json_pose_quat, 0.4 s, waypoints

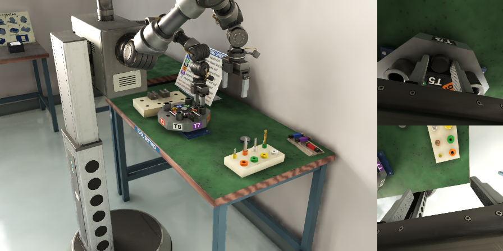R 384 -424 352, 0 0 -100, 0 -100 0, 110. L 520 14 90, 0 0 -100, -3 -100 0, 42. Base. Camera -513 -1501 889, 48 75 -45, 84 -54 0
{"right": {"position": [0.384, -0.424, 0.352], "rotation": [0.000, -1.000, 0.000, 0.000], "gripper": 0.110}, "left": {"position": [0.520, 0.014, 0.090], "rotation": [0.001, 1.000, -0.016, 0.000], "gripper": 0.042}, "base": [0.000, 0.000, 0.000]}

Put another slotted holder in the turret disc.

{"left": {"position": [0.520, 0.015, 0.098], "rotation": [0.002, 1.000, -0.016, 0.000], "gripper": 0.047}}
